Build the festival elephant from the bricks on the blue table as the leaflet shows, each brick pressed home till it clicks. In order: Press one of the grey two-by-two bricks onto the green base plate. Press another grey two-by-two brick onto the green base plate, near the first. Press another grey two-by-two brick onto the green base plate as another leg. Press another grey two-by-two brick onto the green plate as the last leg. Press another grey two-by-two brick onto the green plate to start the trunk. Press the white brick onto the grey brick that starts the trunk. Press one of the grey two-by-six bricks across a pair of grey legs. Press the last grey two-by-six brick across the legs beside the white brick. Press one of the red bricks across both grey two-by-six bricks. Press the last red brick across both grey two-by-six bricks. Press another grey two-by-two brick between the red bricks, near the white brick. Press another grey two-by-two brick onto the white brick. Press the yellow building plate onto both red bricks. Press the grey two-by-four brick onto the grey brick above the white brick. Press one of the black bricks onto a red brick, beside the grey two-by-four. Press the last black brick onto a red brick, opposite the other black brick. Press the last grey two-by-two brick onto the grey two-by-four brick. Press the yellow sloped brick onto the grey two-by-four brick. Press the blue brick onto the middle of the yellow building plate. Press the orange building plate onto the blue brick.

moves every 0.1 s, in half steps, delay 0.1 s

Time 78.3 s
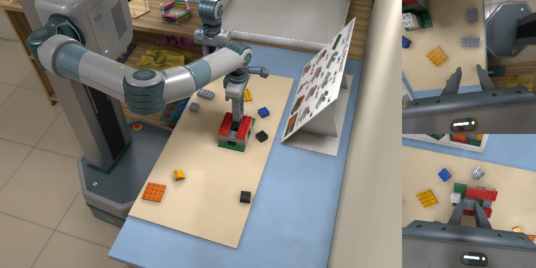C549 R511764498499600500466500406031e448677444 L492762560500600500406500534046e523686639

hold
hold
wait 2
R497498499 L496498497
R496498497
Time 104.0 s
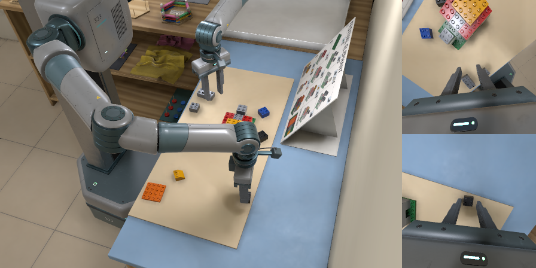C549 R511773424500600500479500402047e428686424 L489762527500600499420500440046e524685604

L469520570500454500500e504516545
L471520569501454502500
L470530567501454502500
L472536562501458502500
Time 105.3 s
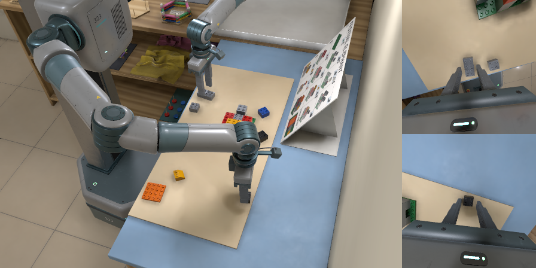C549 R511773425500600500479500402047e427687424 L482775544500600500450500413046e525695616

L498526501
L499512503
hold
hold
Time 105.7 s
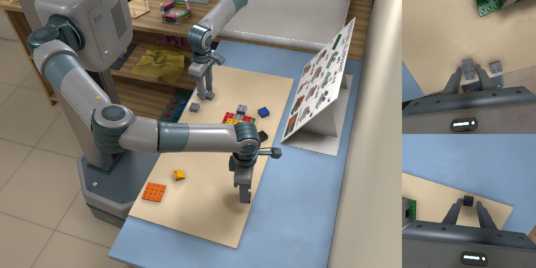C549 R512773424500600500479500402047e427687424 L482779544500600500450500413046e525698616

L498500501500500500460
L498500501500500500460
L498498501500500500460
hold
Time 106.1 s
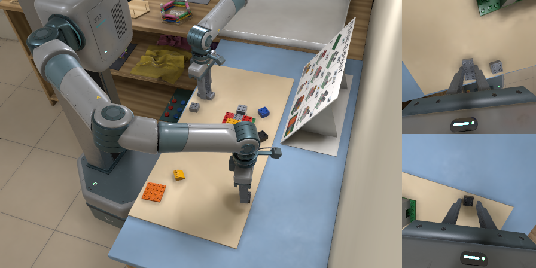C549 R511773424500600500479500402047e427687424 L482779544500600500450500413031e525698615

L498492501
L498460501
L502426499500504500500
L512416488500516500500
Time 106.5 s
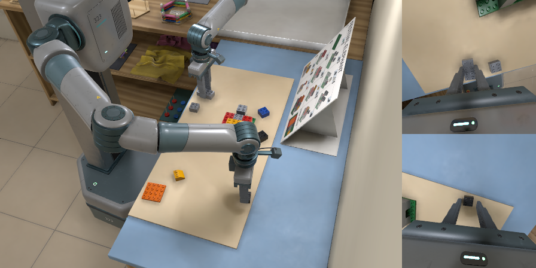C549 R512773424500600500479500402047e427687424 L482776544500600500450500413030e525697615

L522432472500530500500
L532454460502542499500
L537468456502546499500
L537476456500548500500e498480472
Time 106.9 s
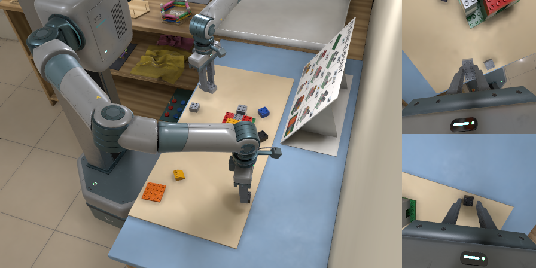C549 R511773424500600500479500402047e427687424 L486765539500600500436500423030e525688614

L535482457500548500500e497482475
L535484457497548499500
L537486456499548498500
L537484456499546498500
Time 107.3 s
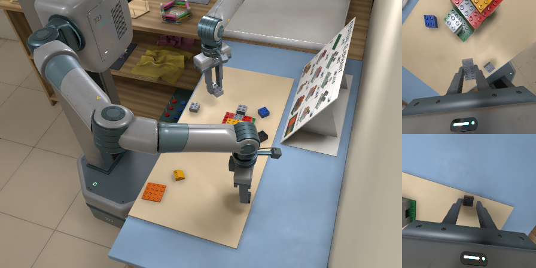C549 R511774424500600500479500402047e427687424 L492762531500600500417500445030e525685609

L537486456499546498500
L535488457499546498500
L537488456499548498500
L537490456500548500500
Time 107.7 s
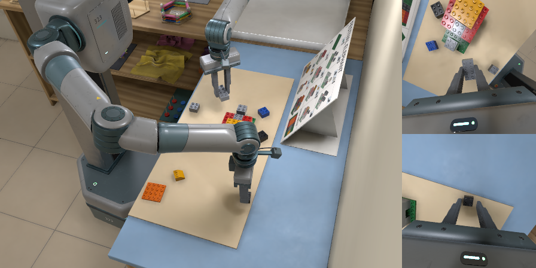C549 R511773424500600500479500402047e427687424 L498760523500600500405500470030e524684604

L537492456498548501500
L537494456497548499500e494500463
L537494456499548498500e493500461
L535496457499548498500e492502460
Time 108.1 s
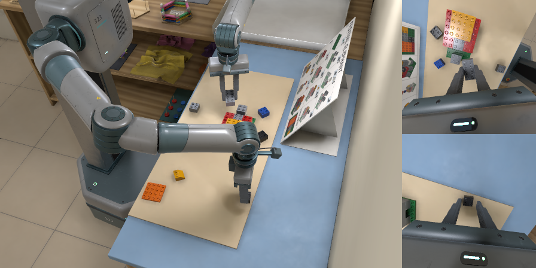C549 R511773424500600500479500402047e427687424 L505759515500600500400500498030e523684599

L536502459499546498500e492506464
L534508460499544498500
L532514465499538498500
L520518477499526498500
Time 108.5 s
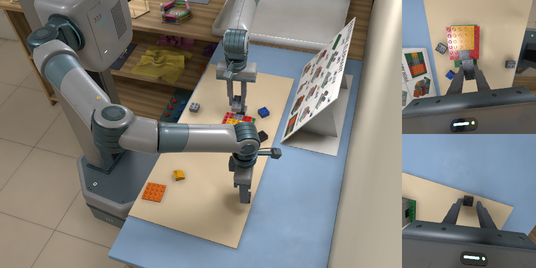C549 R511773424500600500479500402047e427687424 L511760508500600500403500525030e522684593

L508520489
L502512499497504499500
hold
hold
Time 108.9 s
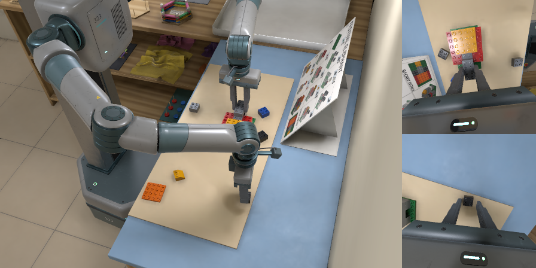C549 R511773424500600500479500402047e427687424 L513763506501600500406501534030e521686590

hold
L498514501
L498526501
L498526501
hold
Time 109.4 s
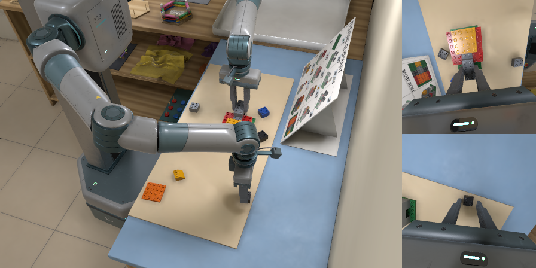C549 R511773425501600500479500402047e428687424 L513764506501600500406501534030e521687590

L498510501
L498502501
L498500501
L498500501500500500500
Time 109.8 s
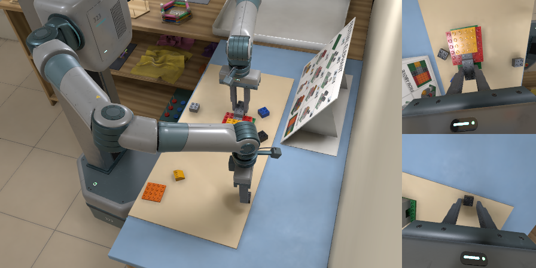C549 R511773424500600500479500402047e428687424 L513764506500600500406500534030e521687590

hold
hold
hold
R499512503
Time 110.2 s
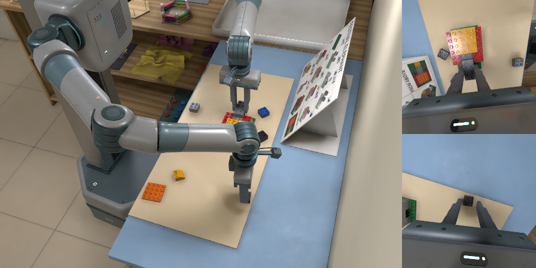C549 R511773424500600500479500402047e427687424 L513764505500600500406500534030e521687590

R502524504
R500528504
R501520502
R499510503
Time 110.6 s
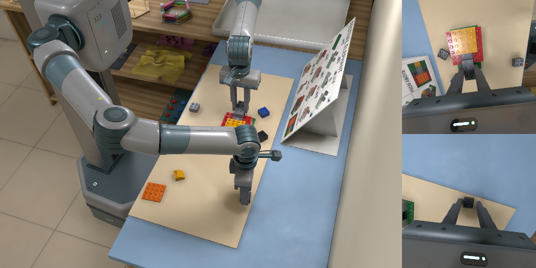C549 R512777425500600500479500402047e428689425 L513764505500600500406500534030e521687590

hold
hold
R498498501500498500460 L498500501500500500510
R498498501500498500460 L498500501500500500508
